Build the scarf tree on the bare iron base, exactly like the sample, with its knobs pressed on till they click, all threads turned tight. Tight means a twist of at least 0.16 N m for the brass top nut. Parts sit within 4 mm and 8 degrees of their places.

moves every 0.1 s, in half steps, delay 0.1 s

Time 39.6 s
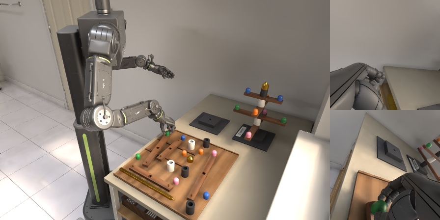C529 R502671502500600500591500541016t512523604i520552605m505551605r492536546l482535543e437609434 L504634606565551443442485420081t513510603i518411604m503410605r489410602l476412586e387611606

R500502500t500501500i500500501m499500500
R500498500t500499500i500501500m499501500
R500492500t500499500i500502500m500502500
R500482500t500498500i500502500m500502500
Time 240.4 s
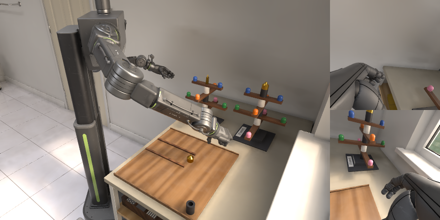C529 R550644437497592538600500508050t513508605i520570605m505571605r492534555l482533549e465564413 L505634605565551443442485420081t513510603i518411604m503410605r489410602l476412586e387611606

R443546381506544500500
R440544384506542500500
R435544388504538499500e451524492
R432540391504536499500e448532494
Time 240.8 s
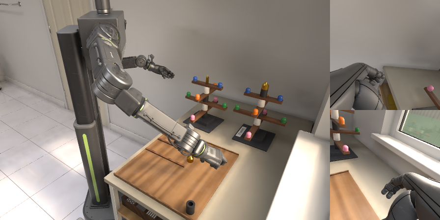C529 R541652417507591541598500483050t513508605i520570605m505571605r492534555l482533549e457567411 L505634605565551443442485420081t513510603i518411604m503410605r489410602l476412586e387611606

R428538395504534499500e445536497
R424534396504532499500e441540501
R419532397503528497500e443544504
R426534413501520499500e454548510
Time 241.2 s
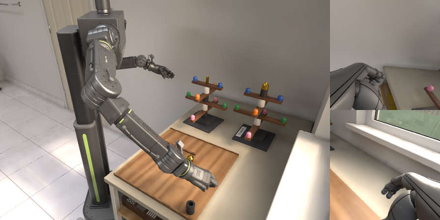C529 R532658401515590542594500466050t513508605i520570605m505571605r492534555l482533549e450571411 L504634605565551443442485420081t513510603i518411604m503410605r489410602l476412586e387611606

R440534433501512499500e468552516
R461526462500506500500
hold
R494504497
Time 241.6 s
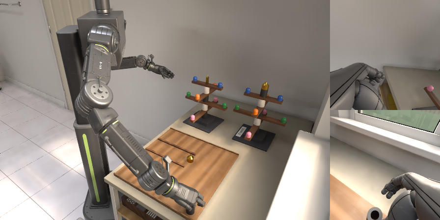C529 R521663388519589542591500458050t513508605i520570605m505571605r492534555l482533549e444580413 L504634605565551443442485420081t513510603i518411604m503410605r489410602l476412586e387611606

hold
hold
hold
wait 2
R500498503
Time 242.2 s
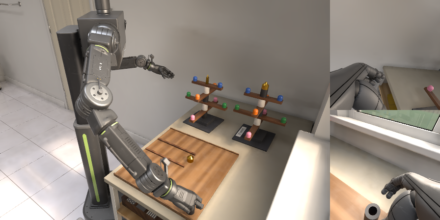C529 R520664387519589541590500457050t513508605i520570605m505571605r492534555l482533549e444580413 L504634605565551443442485420081t513510603i518411604m503410605r489410602l476412586e387611606

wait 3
R504516507t500505500i500495500m500495500
R510534513e511544523
R512548516t500505500i500495500m500495500e516560534
R511550517t500504500i500495500m500495500
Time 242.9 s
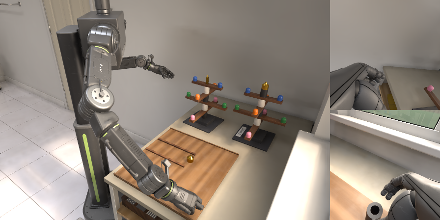C529 R522669389519589541590500457041t513512605i520566605m505566605r492534555l482533549e445586416 L504634605565551443442485420081t513510603i518411604m503410605r489410602l476412586e387611606

R505540514t500504500i500495500m500495500
R503526511t500504500i500495500m500495500
R500512506t500504500i500495500m500495500
Rt500504500i500495500m500495500
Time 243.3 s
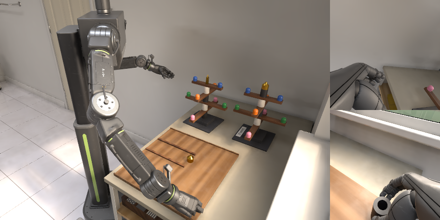C529 R523674390519589541590500457032t513516605i520561605m505561605r492534555l482533549e448591419 L505634605565551443442485420081t513510603i518411604m503410605r489410602l476412586e387611606

Rt500504500i500495500m500495500
Rt500505500i500495500m500495500
Rt499500500i500495500m500501500
Rt500505499i500498499m500498499
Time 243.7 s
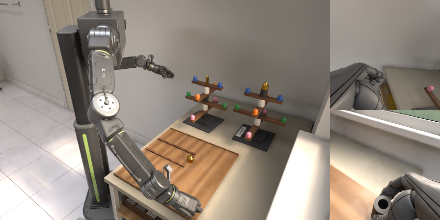C529 R523674390519589541590500457026t513518605i520556606m505557606r492534555l482533549e448592420 L504634605565551443442485420081t513510603i518411604m503410605r489410602l476412586e387611606

Rt501512497i500496498m500496498r500500498l501500499
R500496506t501517496i499495498m500493498l501500498
R502482517t501512497m500495498r500500498e475490491
R509464536t501512497m500494498r500500498l500500498e458474479
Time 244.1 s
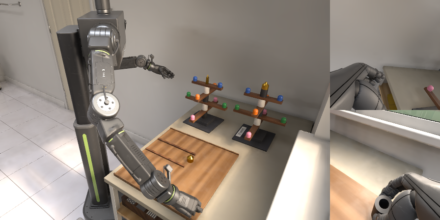C529 R523674391519589541590500457024t513520604i520556605m505557605r492534553l482533548e447591419 L505634605565551443442485420081t513510603i518411604m503410605r489410602l476412586e387611606

R519450567499492499500i499494499m500493498r500500498l500500498e458456471
R526444597499482499500t501513497i499493498m499492498r500500498
R531444617500472500500t501515496i499492498m499492497r500500498l500500498
R532444624501466499500t501516496m499491497r500500498
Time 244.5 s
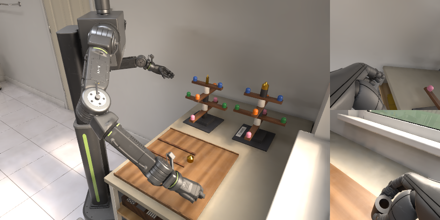C529 R526667402517589541593500462024t513520604i520555605m505557605r492534551l482533546e442585415 L504634605565551443442485420081t513510603i518411604m503410605r489410602l476412586e387611606

R533442623501460499500r500500498l500501498
R533440620501456499500m500492497r500500498
R533438617501454501500r500501498l500501498
R532438616501454501500
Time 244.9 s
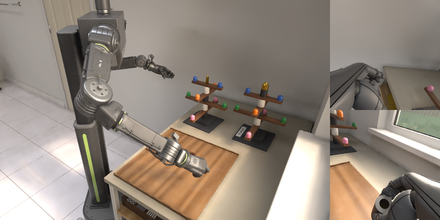C529 R531657423508589544599499484023t513520604i520555605m505556605r492534549l482534544e444577411 L504634605565551443442485420081t513510603i518411604m503410605r489410602l476412586e387611606

R532438613501454501500
R531438611500452500500e538498505
R531436608501452499500r500501499l500501500e539506510
R531436608501452499500
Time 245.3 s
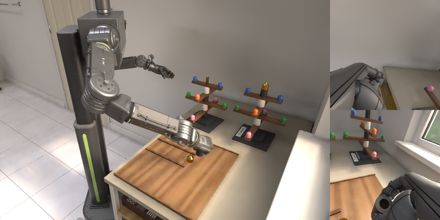C529 R537646444493589544599500515023t513520604i520555605m505556605r492535548l482535543e452574411 L505634605565551443442485420081t513510603i518411604m503410605r489410602l476412586e387611606

R531434611500452500500
R532434613500454500500
R532432616500456500500
R533432617500458500500
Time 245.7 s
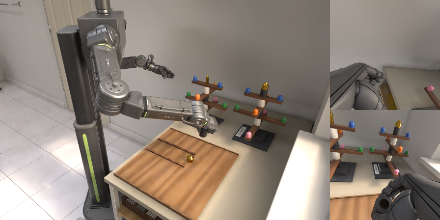C529 R541637460483589542592500538023t513520604i520555605m505556605r492536547l482535543e458577414 L505634605565551443442485420081t513510603i518411604m503410605r489410602l476412586e387611606

R532432618500460500500
R531434620500464500500
R531436620500472500500
R529438621501480499500
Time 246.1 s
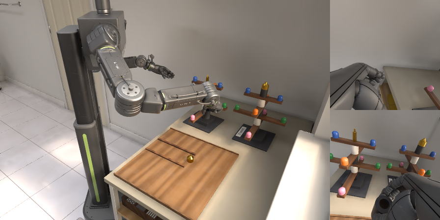C529 R547626480473589536581500558023t513520604i520555605m505556605r492536547l482535543e470582421 L505634605565551443442485420081t513510603i518411604m503410605r489410602l476412586e387611606

R529440621
R529442621e571500557
R529444621
R530444623e572488564
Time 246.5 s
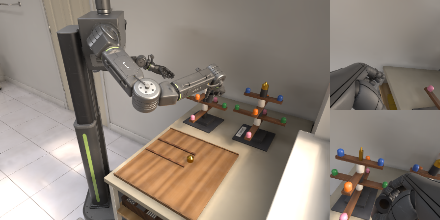C529 R553615503471589535577500564023t513520604i520555605m505556605r492536547l482535543e486584434 L505634606565551443442485420081t513510603i518411604m503410605r489410602l476412586e387611606

R529446624e573484571
R530448623
R529452624
R528456620
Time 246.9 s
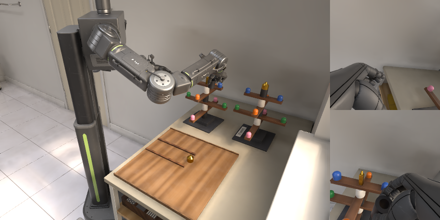C529 R559606524471589535577500564023t513520604i520555605m505556605r492536547l482535543e498582447 L505634606565551443442485420081t513510603i518411604m503410605r489410602l476412586e387611606

R525460605
R519468584
R510480551t500516496
R504490524
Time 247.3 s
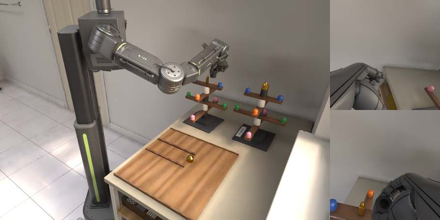C529 R563601540471589535577500564023t513520604i520555605m505556605r492536547l482535543e505579459 L505634606565551443442484420081t513510603i518411604m503410605r489410602l476412586e387611606

hold
hold
hold
hold
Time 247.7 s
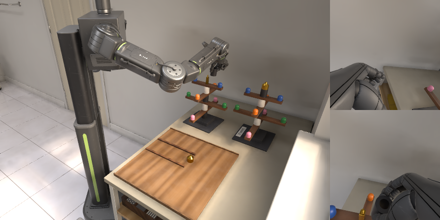C529 R563600541472589535577500563023t513520604i520555605m505556605r492536547l482535543e505579460 L505634606565551443442484420081t513510603i518411604m503410605r489410602l476412586e387611606

hold
hold
R496500496
hold
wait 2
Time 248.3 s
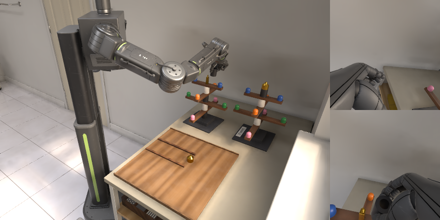C529 R563601540472589535577500563023t513520604i520555605m505556605r492536547l482535543e505579459 L505634606565551443442484420081t513510603i518411604m503410605r489410602l476412586e387611606

hold
R485500514499500499500
R472502529496500496500
R463504540495500494500
R463504540495500494500
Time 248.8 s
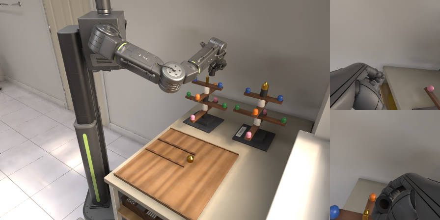C529 R560601544473590533577500563023t513520604i520555605m505556605r492536547l482535543e505580460 L505634606565551443442484420081t513510603i518411604m503410605r489410602l476412586e387611606

R474508528496498496500
R485514514
R494518503
R497518500
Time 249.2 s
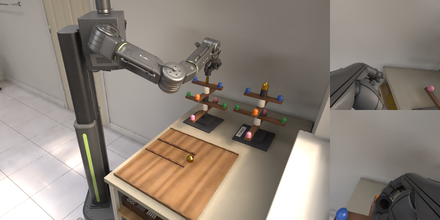C529 R557603548475591531577499564023t513520604i520555605m505556605r492536547l482535543e505581461 L505634606565551443442484420081t513510603i518411604m503410605r489410602l476412586e387611606

R499516499
R497516500
R497528500
R497540500
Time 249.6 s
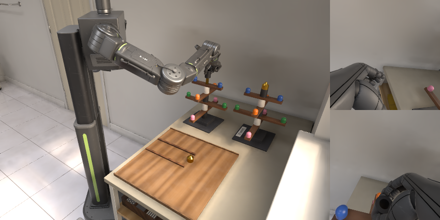C529 R557607548475591532577499564023t513520604i520555605m505556605r492536547l482535543e504582461 L505634606565551443442484420081t513510603i518411604m503410605r489410602l476412586e387611606

R499546499
R499544499
R499530499
hold
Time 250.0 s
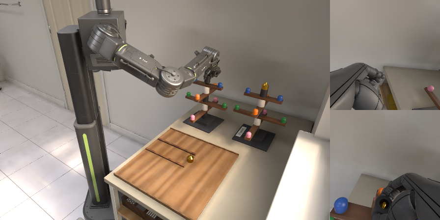C529 R557614548474591532577499564023t513520604i520555605m505556605r492536547l482535543e503585462 L505634606565551443442484420081t513510603i518411604m503410605r489410602l476412586e387611606

hold
hold
hold
Rt500508498i499496499m500496498
Rt499500500i500499500m500499500
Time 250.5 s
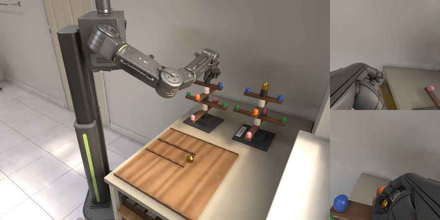C529 R557615548475591532577499564023t513520604i520555605m505557605r492536547l482535543e502586462 L505634606565551443442484420081t513510603i518411604m503410605r489410602l476412586e387611606

Rt500499500i500501500m500501500
Rt500499500i500502500m500502500
Rt500499500i500503500m500503500
R500496497t500498500i500503500m500503500
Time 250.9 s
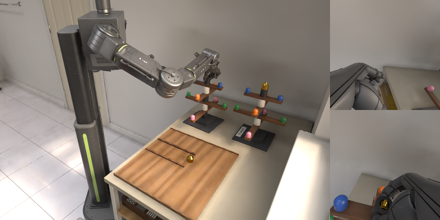C529 R557615548475591532577499564028t512517604i520557605m505559605r492536547l482535543e502586462 L505634606565551443442484420081t513510603i518411604m503410605r489410602l476412586e387611606

R510482485t500492500i500510500m500508500r500500501l500498502
R519462468t500490500i500513500m500511500r500498505l500499502e508474485
R524440450t500493500l501498505
R522428433r500499503l501499502
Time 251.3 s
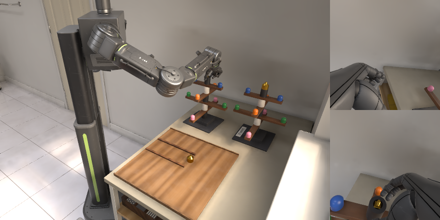C529 R560610544475591531577499564047t512509604i520569605m505569605r492534551l482534545e503583460 L505634606565551443442484420081t513510603i518411604m503410605r489410602l476412586e387611606

R520448410r500500502l500500501
R517478390r500500502l500500501
R516508377499502499500
R514524372496502496500r500500502
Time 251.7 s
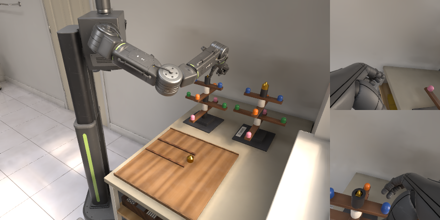C529 R563604527475592532577499564050t512508604i520571605m505571605r492534553l482533547e501580450 L505634606565551443442484420081t513510603i518411604m503410605r489410602l476412586e387611606

R504532373492504494500r500500502l500500501
R494536374490506493500l500500501
R478536378487506493500l500500501e443494422
R464536380486506491500l500500501
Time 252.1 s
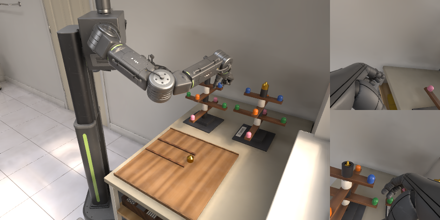C529 R564609508479593529579499562050t512508604i520571605m505571605r492534555l482533548e495580441 L505634606565551443442484420081t513510603i518411604m503410605r489410602l476412586e387611606

R451542387485506490500
R439550395485508490500l501500501
R436562406485508490500
R436572415485508490500
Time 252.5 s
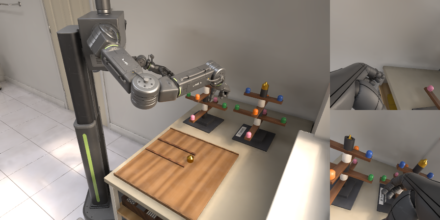C529 R555619486487597520582499558050t512508604i520571605m505571605r492534555l482533550e478578424 L504634605565551443442485420081t513510603i518411604m503410605r489410602l476412586e387611606

R439584423483508491500
R438590429485508492500
R440596433485508492500
R441598437486506491500
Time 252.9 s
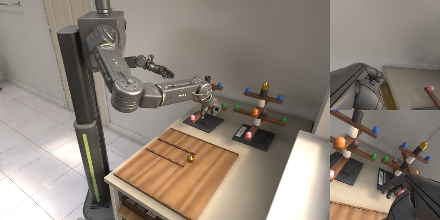C529 R545634473493599512584500554050t512508604i520571605m505571605r492534555l483533550e466576417 L505634606565551443442485420081t513510603i518411604m503410605r489410602l476412586e387611606

R441600440486506491500
R441602443485506492500
R442604445486506494500
R446604449489506494500
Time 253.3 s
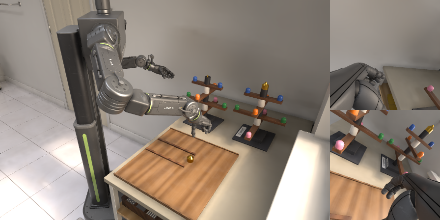C529 R535652462498600504586500551050t512508604i520571605m505571605r492534555l483533550e459576414 L504634605565551443442485420081t513510603i518411604m503410605r489410602l476412586e387611606

R456594459490504495500
R468578469494502497500
R481550482
hold
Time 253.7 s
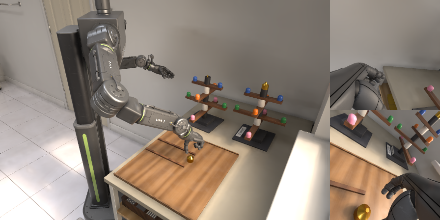C529 R529666456500600500587500549050t512508604i520571605m505571605r492534555l483533550e456580415 L504634605565551443442485420081t513510603i518411604m503410605r489410602l476412586e387611606

hold
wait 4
R500498503
hold
R500498503
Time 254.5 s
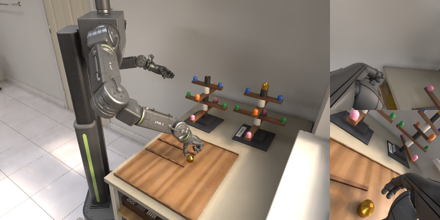C529 R529667456500600500587500549050t512508604i520571605m505571605r492534555l483533550e456580415 L505634605565551443442485420081t513510603i518411604m503410605r489410602l476412586e387611606

hold
hold
R498518507t500505500i500495500m500495500
R497538511
R495552515t500505500i500495500
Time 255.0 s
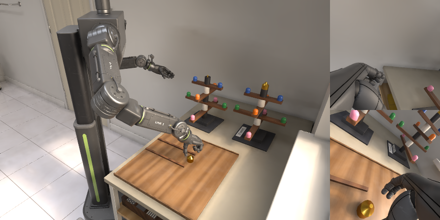C529 R529667456500600500587500549048t512509604i520570605m505570605r492534555l483533550e456581415 L504634605565551443442485420081t513510603i518411604m503410605r489410602l476412586e387611606

R494554514t500504500i500495500m501495500
R494542511t500504500i500495500m501495500
R496526507t500504500i500495500m500495500
R497512503t500504500i500495500m500495500
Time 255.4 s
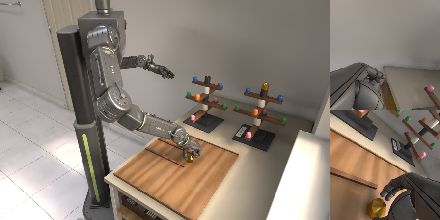C529 R529676458500600500587500549036t512515605i520563605m506563605r492534555l483533550e457587419 L505634606565551443442485420081t513510603i518411604m503410605r489410602l476412586e387611606

Rt500504500i500495500m500495500
R499500501t500504500i500495500m500495500
Rt500505500i500495500m500495500
Rt500503499i500499499m500499499
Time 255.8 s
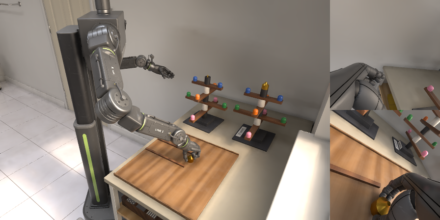C529 R528678459500600500587500549027t512518605i520557606m505558606r492534555l483533550e457588419 L504634606565551443442485420081t513510603i518411604m503410605r489410602l476412586e387611606

Rt501511497i499496498m500496498r500500499l500500499
Rt502519495i499493498m499493497r500500497l500500498
R500494503t502520495i499491498m499491497
R507474507i499490498m500490497l500500498
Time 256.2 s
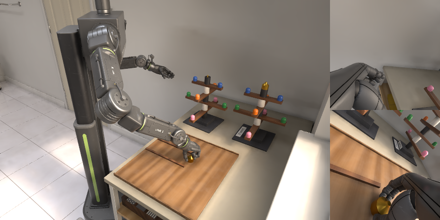C529 R528678459500600500587500549025t513520604i520557605m505557605r492534554l482533549e457588419 L505634605565551443442485420081t513510603i518411604m503410605r489410602l476412586e387611606

R518452516500498500500i499489497r500500498l500500498
R539428532500492500500r500500498
R555414550500482500500t501518495r500500498l500500498
R565404563500474500500
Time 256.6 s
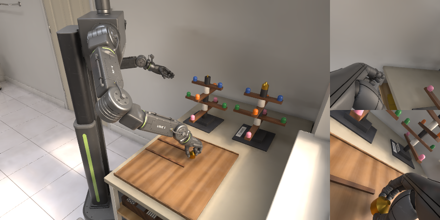C529 R533670462500600500586500551024t513520604i521557605m506557605r492534551l482533546e460586419 L504634605565551443442485420081t513510603i518411604m503410605r489410602l476412586e387611606

R563402570500466500500r500500498l500501498
R559402574500462500500
R554400578500458500500
R550402579501456499500t502518495r500501498l500501499e566488529
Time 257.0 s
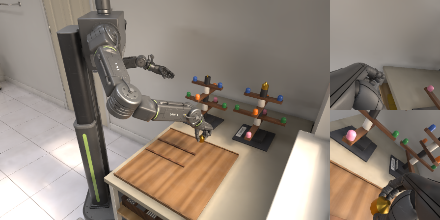C529 R544654473500600500574501567024t512520604i521557605m506557605r492534549l482534544e470583422 L505634606565551443442485420081t513510603i518411604m503410605r489410602l476412586e387611606

R547404579501454499500
R544406579501454499500
R542408579500454500500
R537410580500454500500r499501499l500500499
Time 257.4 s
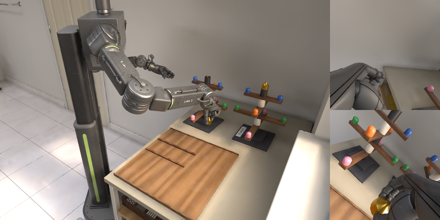C529 R551640485500600500557500582024t512520604i521557605m506557605r492535548l482535543e478582426 L505634606565551443442485420081t513510603i518411604m503410605r489410602l476412586e387612606

R533412582500454500500
R530414582500454500500
R530414582500456500500
R529414586500456500500
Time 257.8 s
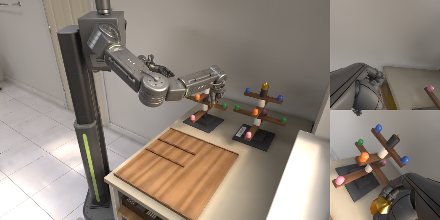C529 R558625499500600500532500595024t512520604i521557605m506557605r491535547l482535543e490580436 L505634606565551443442485420081t513510603i518411604m503410605r489410602l476412586e387611606

R529414591500456500500e575448583
R527418598500454500500e575426588
R525420603501456499500e575412597
R521428610501458499500e565410607
